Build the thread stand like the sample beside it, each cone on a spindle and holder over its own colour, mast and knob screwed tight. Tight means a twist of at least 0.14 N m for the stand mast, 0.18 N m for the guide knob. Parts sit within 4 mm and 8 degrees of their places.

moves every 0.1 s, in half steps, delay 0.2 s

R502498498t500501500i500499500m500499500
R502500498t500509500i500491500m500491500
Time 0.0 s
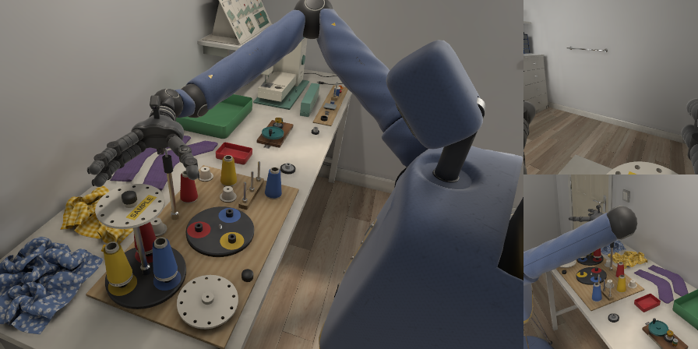C537 R449606391502507400400502498152t500408677i515590678m485590678e543562524

R502504500t500512500i500488500m500488500
R502504502t500511500i500489500m500489500
Rt500509499i500490499m500490499
R502498498t500507499i500489499m500489499
Rt500506500i500489500m500489500
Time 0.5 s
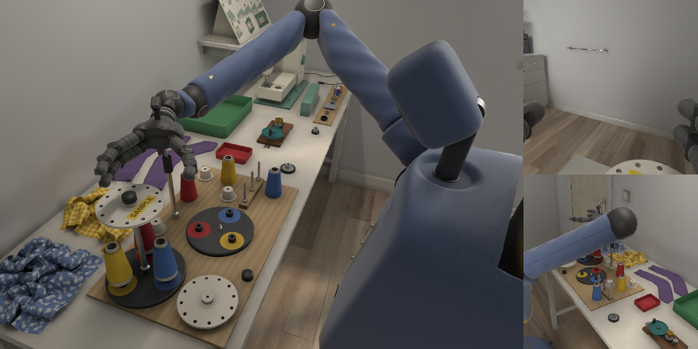C537 R449607392502507400400502498135t500421677i515578679m485578679e544563525

Rt500506500i500488500m500488500
Rt500507500i500488500m500488500
R501498496t500508500i500488500m500488500
Rt500508500i500488500m500488500
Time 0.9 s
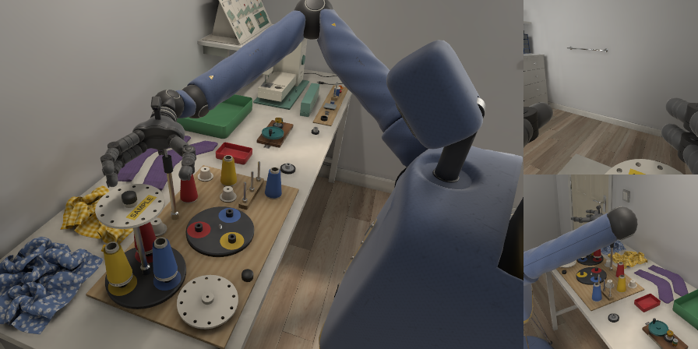C537 R449607392503507400400502498116t500427677i515566678m485566678e544562525

R501496494t500509500i500488500m500488500
Rt500509500i500488500m500488500
R501498496t500509500i500488500m500488500
Rt500509500i500488500m500488500
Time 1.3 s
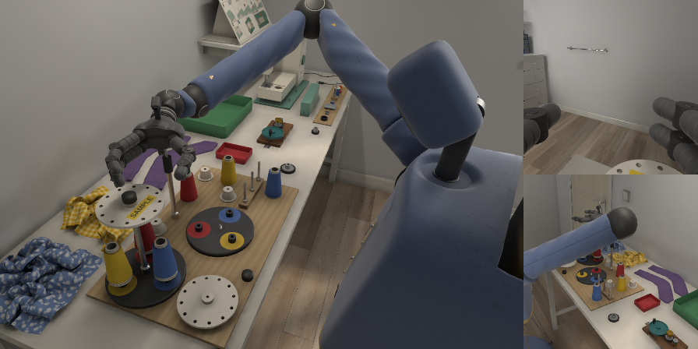C537 R449607392503507400400502498089t500438677i515550678m485550678e543562525

Rt500509500i500488500m500488500
Rt500511500i500488500m500488500
Rt500512500i500488500m500488500
R502500498t500512500i500488500m500488500e495498503
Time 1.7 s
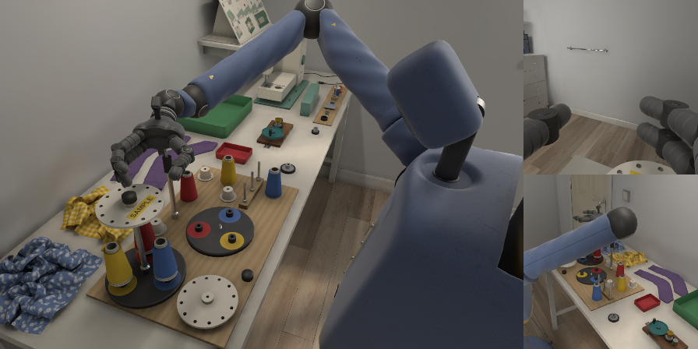C537 R449607392503507400400502498064t500449677i515536678m485536678e544562525

Rt500512500i500489500m500489500e492494502
Rt500512500i500495500m500495500e492492502
Rt500512500i500495500m500495500e492494502
Rt500512500e491490504
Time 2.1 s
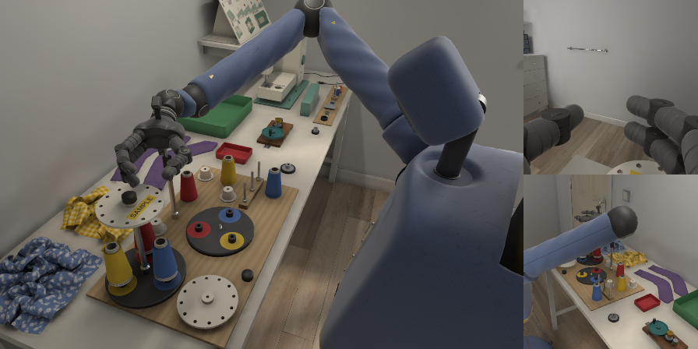C537 R449607392503507400400502498037t500463677i515523678m485523678e543560525

Rt500502499i500497499m500497499e488488503
R499500496t500509497i500491497m500491497e488486503
Rt500502500i500499500m500499500e488484503
Rt500509498i500495499m500495499e486480503
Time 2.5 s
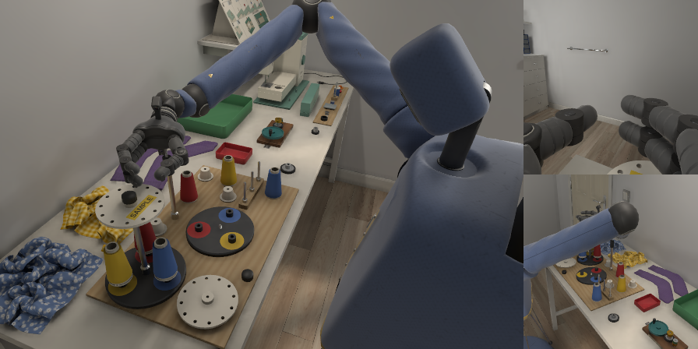C537 R449607392503507400400502498023t500474676i515519678m485519678e541557525

Rt500513496i500492497m500492497e486480501
Rt500499501i500502501m500502501e486482501
Rt500497503i500506502m500506502e486484503
Re486480503
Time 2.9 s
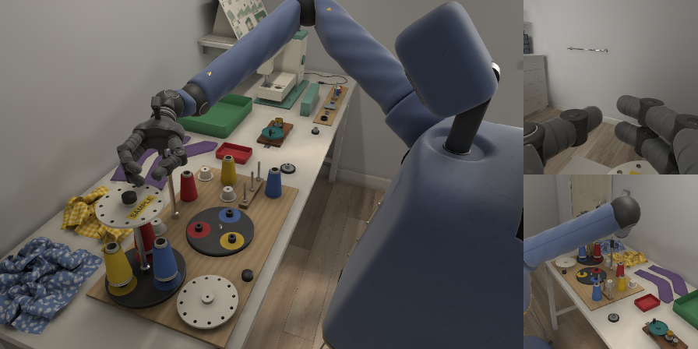C537 R449607392503507400400502498009t500482674i515514676m485514676e539553525

Rt500498501e486480501
Re486482501
Re486484503
Re486482501
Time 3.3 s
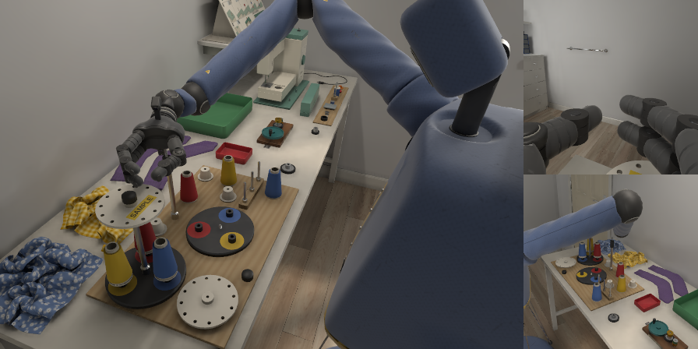C537 R449607392502507400400502498017t500479677i515519678m485519678e536548524

Re486482501
Re486484501
Re486484501
R502498498e486484501
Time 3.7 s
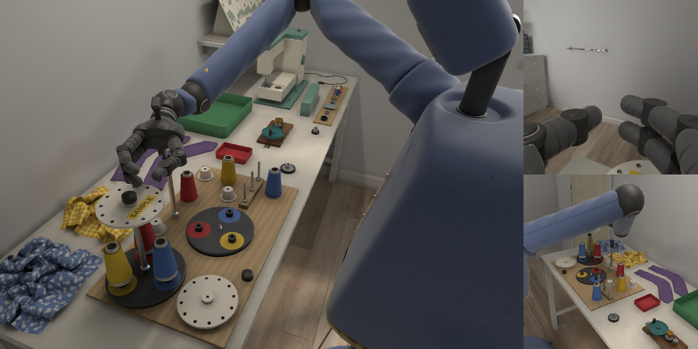C537 R449607392503507400400502498018t500479677i515519678m485519678e533543524

Re486484501
Re486484501
Re485486499
Re485486499
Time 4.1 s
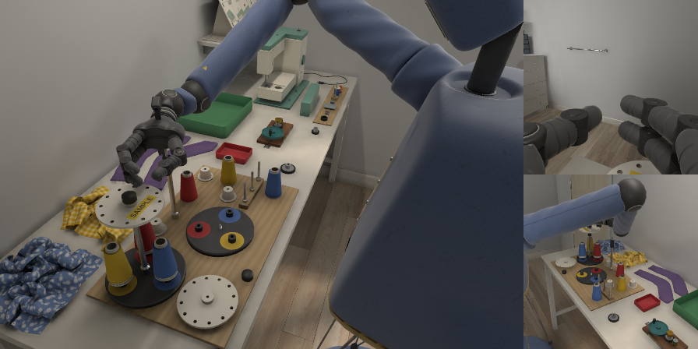C537 R449607392503507400400502498018t500479677i515519678m485519678e530538524

Re485486499
Re488486501
Re490490500
R501496496e492494502
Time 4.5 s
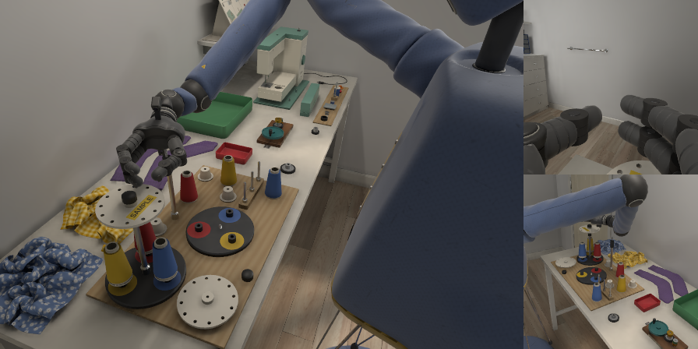C537 R449607392503507400400502497018t500479677i515519678m485519678e527534523

Re494498501
Re496498501
R500498498
R500496498e498502502
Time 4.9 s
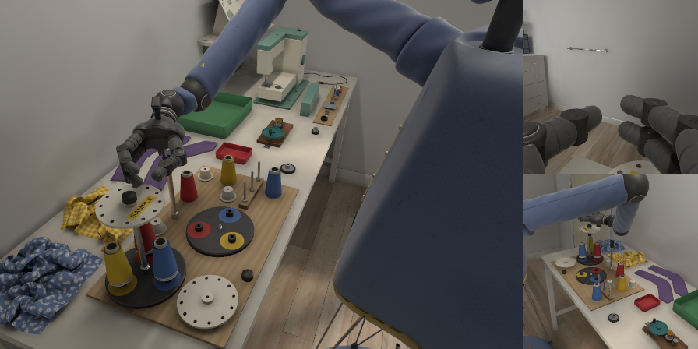C537 R449607392503507400400502498018t500479677i515519678m485519678e525532523

hold
hold
hold
hold
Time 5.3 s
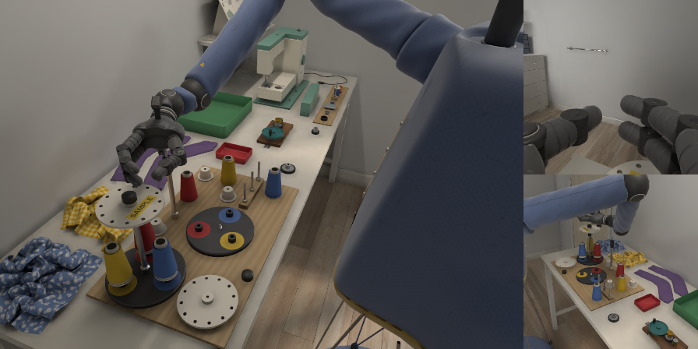C537 R449607392503507400400502498018t500479677i515519678m485519678e525531523

hold
B494498500
B482494500
B468489500
B456485500
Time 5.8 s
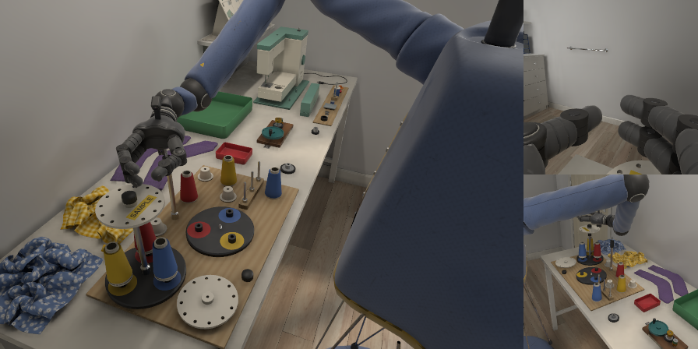C537 R449607392503507400400502498018t500479677i515519678m485519678e526531523

B447482500
B442481500
B441480500
B442481500
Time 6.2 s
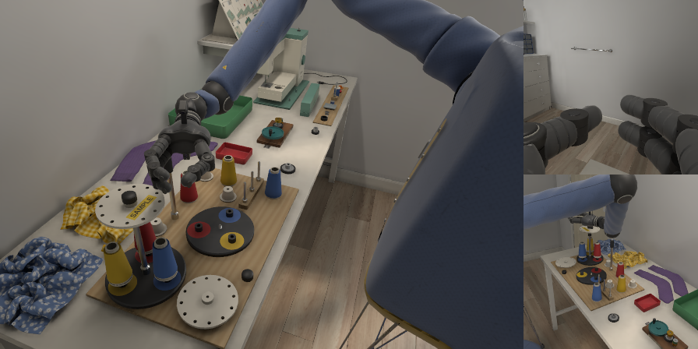C537 R470607385503507400400501497018t500479677i515519678m485519678e549531515

B449483500
B458486499
B471490499
B485495500
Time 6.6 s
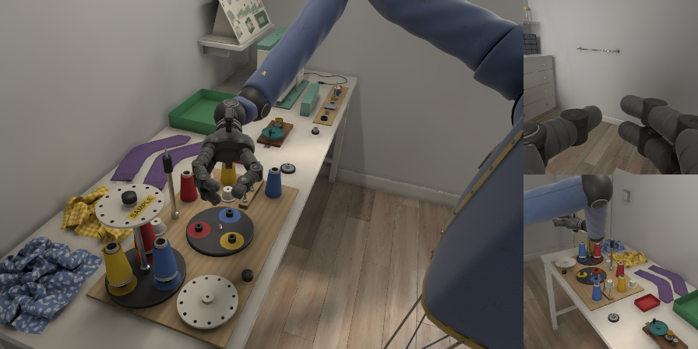C537 R493607378503507400400501498018t500479677i515519678m485519678e570531508

hold
hold
hold
hold
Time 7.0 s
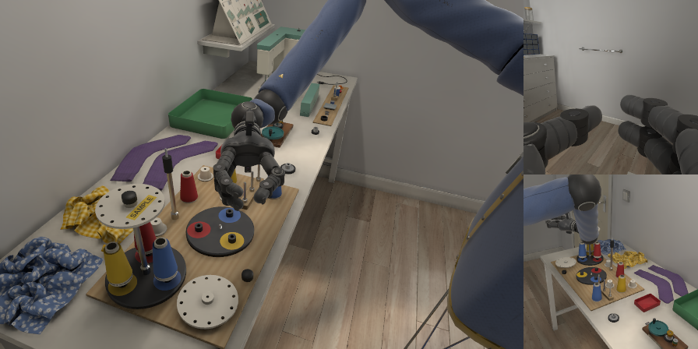C537 R498607376502507400400502498018t500479677i515519678m485519678e574532507

hold
hold
hold
R503500505505514497500
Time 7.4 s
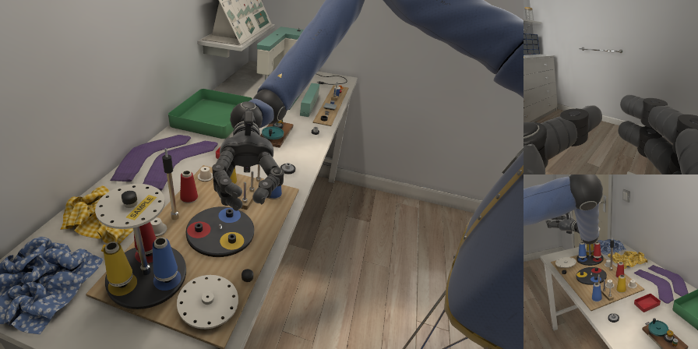C537 R498607376502507400400502498018t500479677i515519678m485519678e574531507

R508502519510530491500
R514510544514544489500e565432524
R512524563515552486500e574434528
R509536576515558484500
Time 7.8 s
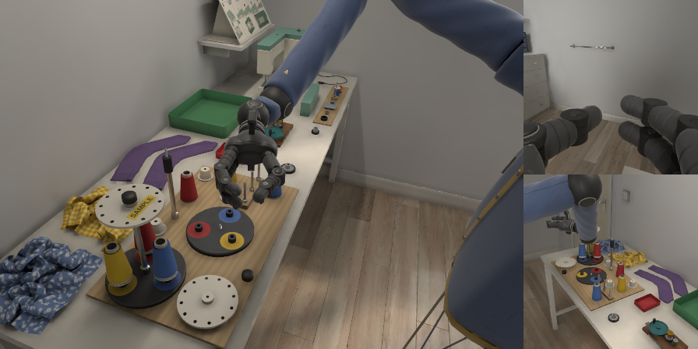C537 R498607378493510401400504508018t500479677i515519678m485519678e578526509

R508544580514560480500e597494564
R506548581514560478500e608536584
R508548580511560477500e611566589
R508548578509560477500e600580580
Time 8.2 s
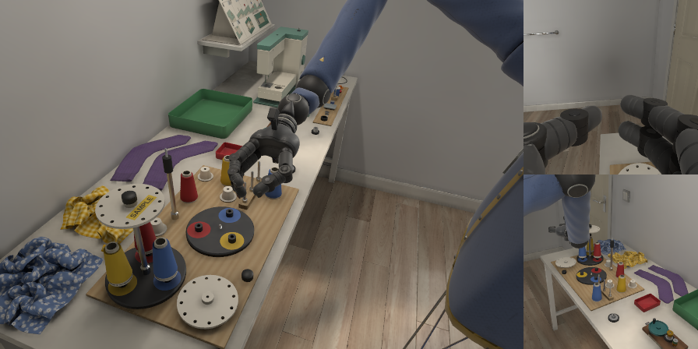C537 R499616396453524415415514551018t500479677i515520678m485520678e601520523

R507550576507562476500e585586567
R505550575505562476500e570590556
R505552577503564477500e551584542
R503554577499566476500e511544514
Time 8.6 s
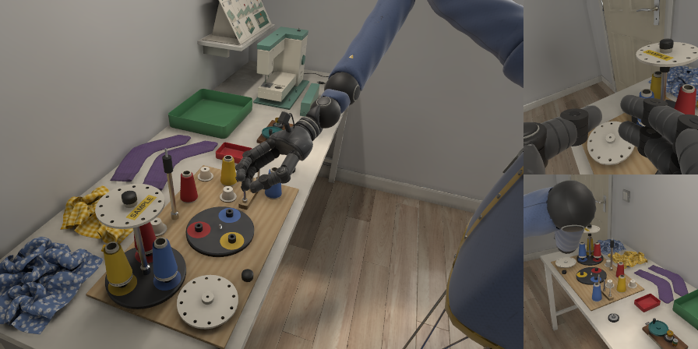C537 R500626411429535439443522579018t500479677i515520678m485520678e616533535

R504554573497564476500e475498489
R503550565495560479500e461496484
R503544559496556481500e460514489
R505540556494552483500e454520486
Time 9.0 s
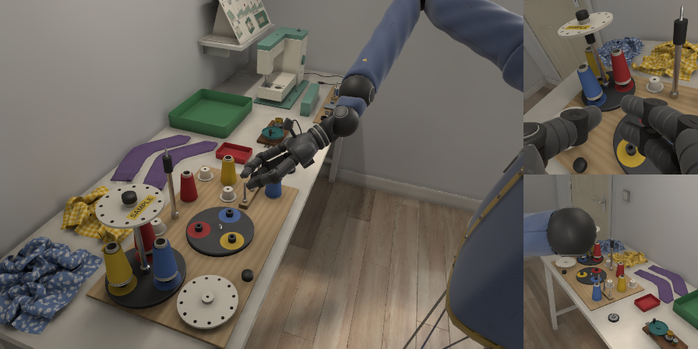C537 R501638429416548474487529595018t500479677i515520678m485520678e620543539

R503536551493548485500e442512478
R502536545493546487500e427508469
R503534540493544487500e415506462
R505534538493544487500e407504454
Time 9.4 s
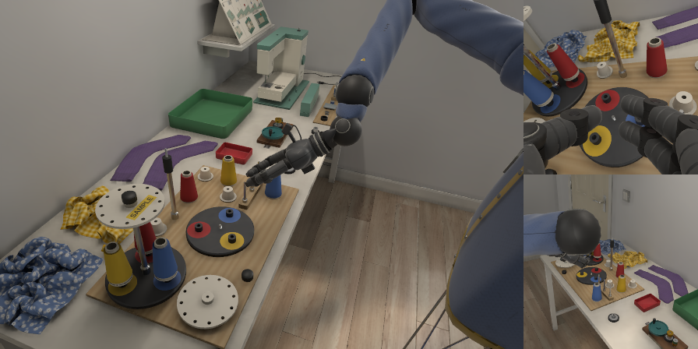C537 R503648444419558504529534589018t500479677i515520678m485520678e609548535

R507534537493544487500
R506532536491544488500
R506528527491544490500
R504526516493540489500e404452421
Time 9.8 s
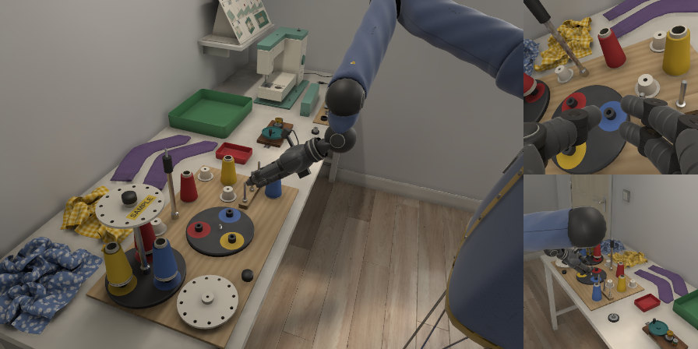C537 R504655452426564521553536577018t500479677i515520678m485520678e597548529

R497520507496528493500e428452435
R493514504e462466461
Re486486485
hold
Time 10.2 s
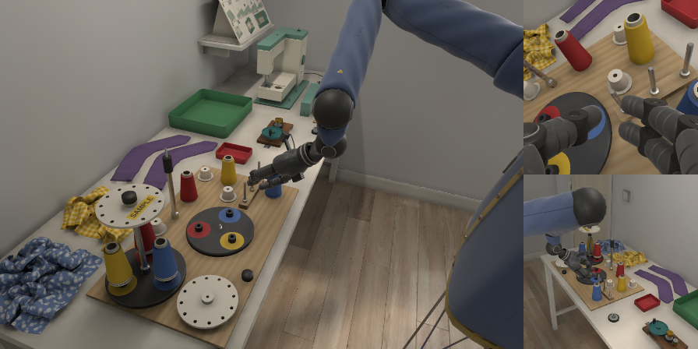C537 R505661457437570535573537558018t500479677i515520678m485520678e579539515

hold
hold
R494508499
R487520505
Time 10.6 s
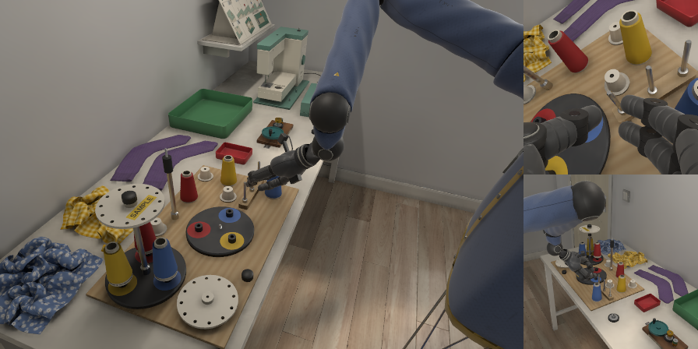C537 R505661458438570535573536558018t500479677i515520678m485520678e578538514

R482530512
R480530513
R480530511
R479526509500500500500t500504500i500495500m500495500
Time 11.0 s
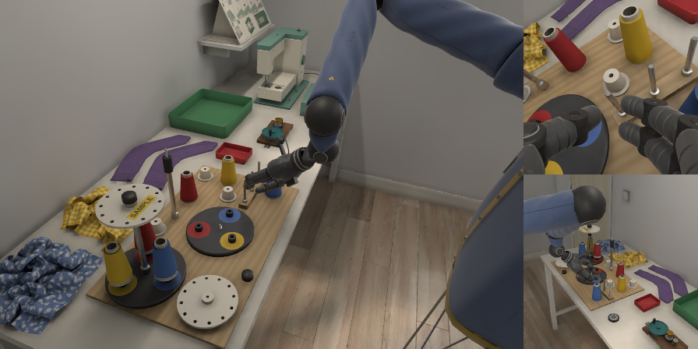C537 R502666460438570535574536558018t500479677i515520678m485520678e579543516

R485518506t500505500i500494500
R490510502m500494500
R498504498t500505500i500494500m500494500
Rt500505500i500494500m500494500
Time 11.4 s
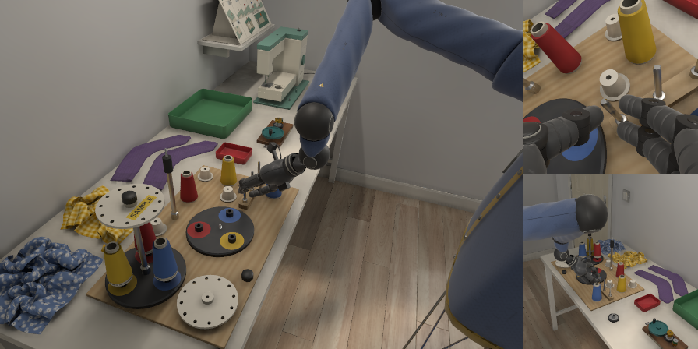C537 R498671462439570536574535557012t500482677i515517678m485517678e579547517

Rt500505500i500494500m500494500
Rt500505500i500495499m500495499
Rt500502499i500497499m500498499
Rt500505497i500495497m500497498
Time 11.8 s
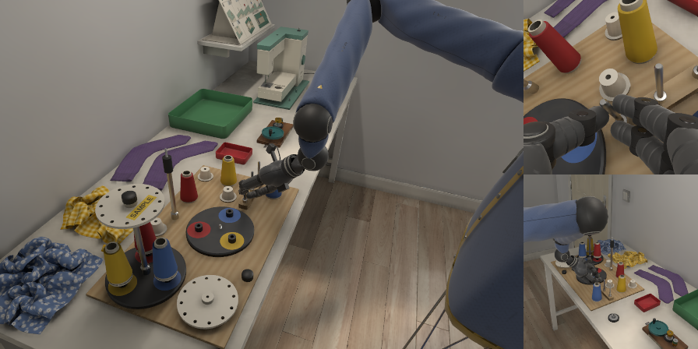C537 R498672462438570535574536558001t500487677i515511679m485510679e580548518

R500494498t500508496i500492496m500495497
R500482498t500508496e502486498
R499470496i500491496m500496498
R499464494i500490496m500497499
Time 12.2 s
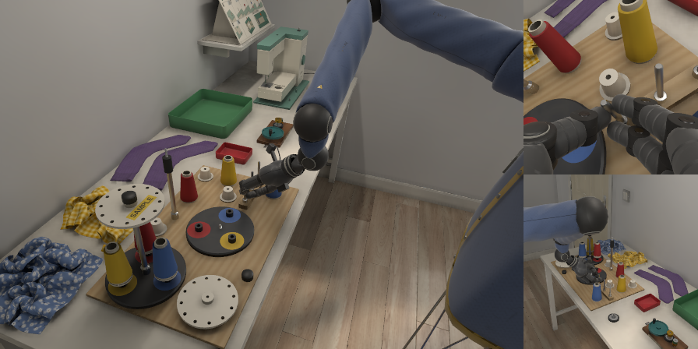C537 R498672462438570535574536558000t500490676i515510678m485505676e580547517

R494466491502498500500
R476466477502496500500
R458470458500492500500
R438476443500484500500e482498484
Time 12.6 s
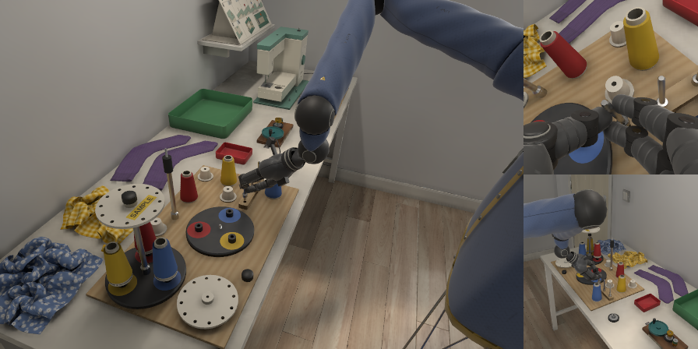C537 R497666462438570535573535558000t500490675i515510678m485504676e580543517

R425480431500476500500e485506489
R419486422500472500500e486516493
R420492422500470500500e484520491
R428496426500476500500
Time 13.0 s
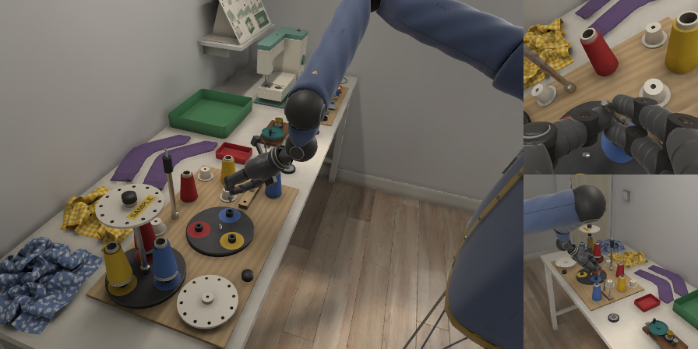C537 R483661449435570527565535567000t500490675i515510678m485504676e574541511

R438498436498484502500
R457502455498490502500
R475508473
R493512489
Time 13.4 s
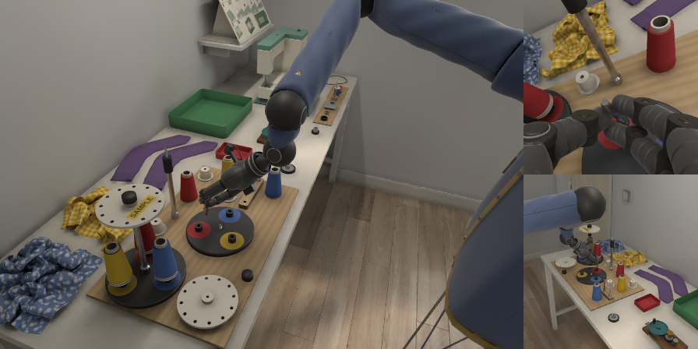C537 R468660435431571518555535576000t500490675i515510678m485504676e568545506

R499512496
R502506498500498500500
hold
hold
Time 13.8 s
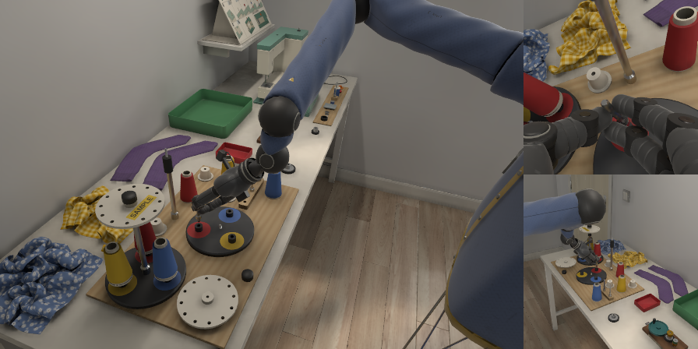C537 R466663433431570517554535576000t500490675i515510678m485504676e567547506

hold
hold
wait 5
R501502496498500500500
R501506494
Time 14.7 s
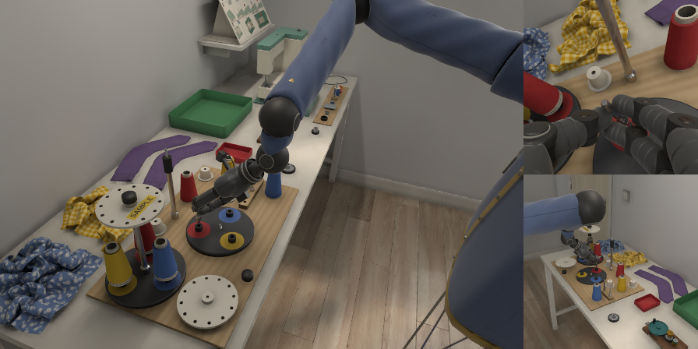C537 R466663433431571516554535577000t500490675i515510678m485504676e567547506

R499506496498500502500
R499506496
R501506496t500505498i500489495
R501506496
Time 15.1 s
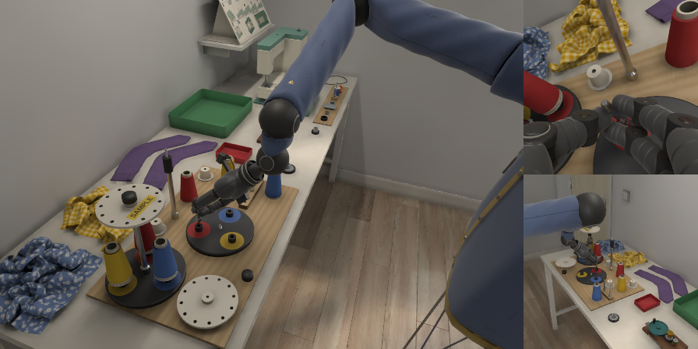C537 R466665433430570515553537576000t500490675i515510678m485504676e567549507

R501506496
R502506498
R502506498
R500506498
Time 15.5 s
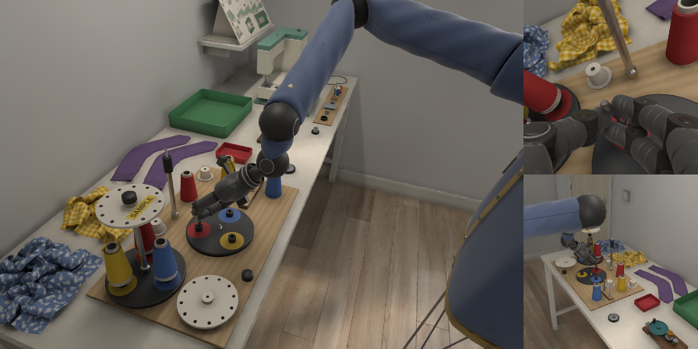C537 R466666432430570515553537576000t500490676i515510678m485504676e567550507

R500506498
R500504498
R502502498
Rt500503499i500495498m500499500
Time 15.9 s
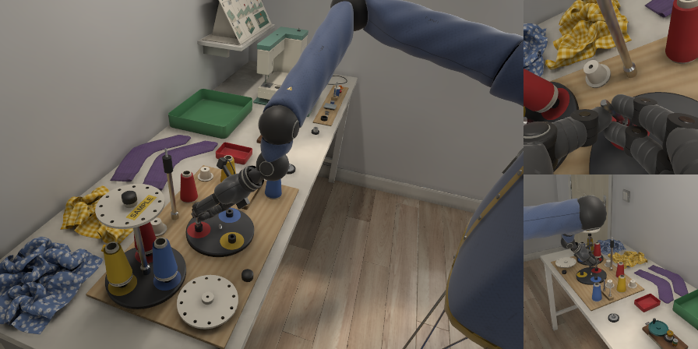C537 R466668433430570515553537576000t500490676i515510678m485504676e567552507

Rt500501500i500499500m500499500
Rt500498500i500502500m500502500
R499498496t500497500i500503500m500503500
Rt500496500i500503500m500505500
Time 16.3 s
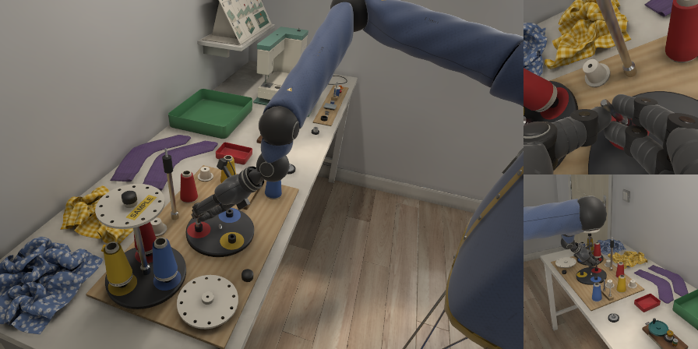C537 R466669433430570515553537576000t500489676i515511679m485504676e567552507

Rt500492500i500507499m500510501
R502498498m500511501
Ri500505500m500509502
Rm500506501
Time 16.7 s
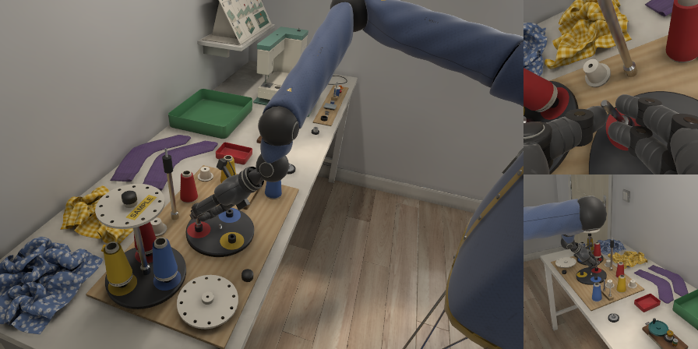C537 R466669433430570515553537576010t500482676i515517678m485512676e567552507

Rm500503501
Rt500500501m500502501
hold
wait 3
R511486495
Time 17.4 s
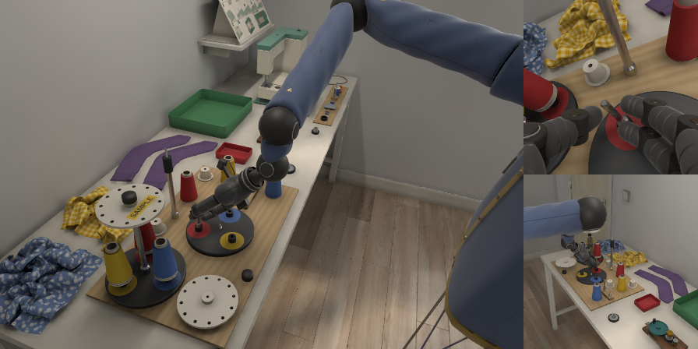C537 R466669433430570515553537576017t500480677i515519678m485519678e567552507

R521472495t500499500m500501500
R533456501e516464509
R540448513502502498500
R548446540502504498500
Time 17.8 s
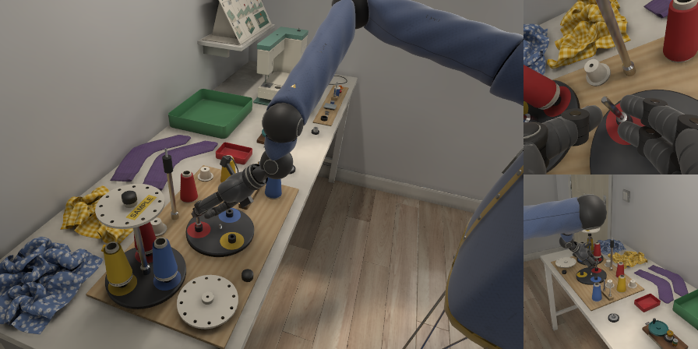C537 R469665432430570515553537576017t500479677i515519678m485519678e568550507

R551448570500504498500
R553458595499506496500
R555468604499506496500e604478570
R555482604501506496500e606488568
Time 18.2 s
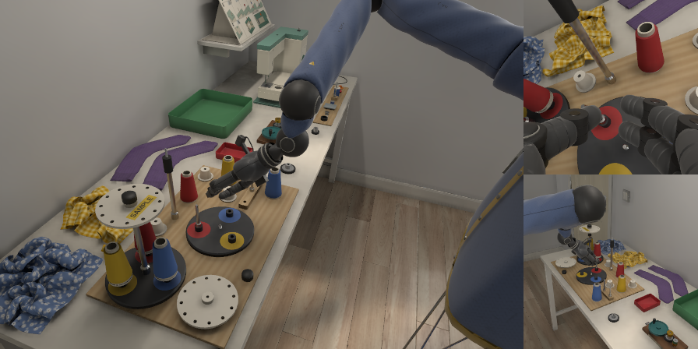C537 R480654446431571517556536575018t500479677i515519678m485520678e583540518

R555488604501506496500e609498565
R559496604501508496500e611508563
R564502602499508496500e616512560
R573510594499508496500e615516554
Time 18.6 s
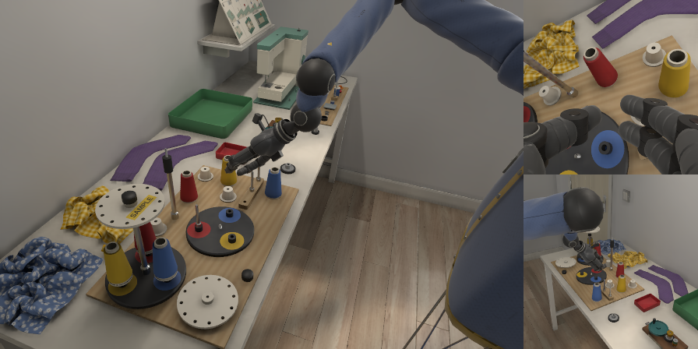C537 R492652468434573520560534572018t500479677i515519678m485520678e605538531

R581516584499508496500e614522548
R583524559499508496500e595526538
R577530534502506498500e574528528
R554530510502504498500
